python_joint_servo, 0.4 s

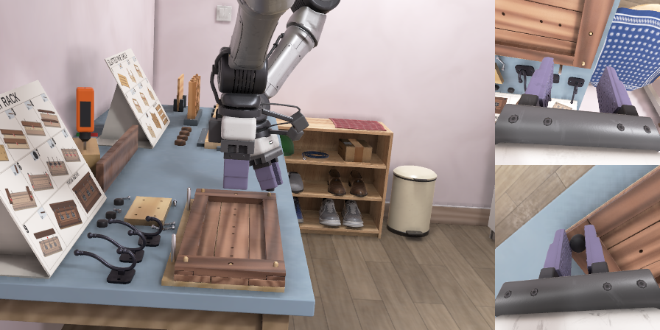R joints -54 6 -29 93 -4 -55 53, -167 -70 68, -34 16 -93, 43 90 0, 21. L joints -49 58 -53 123 -20 -55 82, -90 289 179, 0 0 -100, 0 100 0, 56. Torso joints 761. Base. Camera -96 1296 462, -1 -97 -25, -100 0 6
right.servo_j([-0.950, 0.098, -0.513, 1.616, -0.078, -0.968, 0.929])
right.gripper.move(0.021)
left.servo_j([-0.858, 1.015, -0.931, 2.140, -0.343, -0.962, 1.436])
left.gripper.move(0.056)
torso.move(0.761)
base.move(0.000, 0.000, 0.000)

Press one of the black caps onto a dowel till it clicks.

right.servo_j([-0.938, 0.096, -0.511, 1.595, -0.074, -0.958, 0.927])
right.gripper.move(0.000)
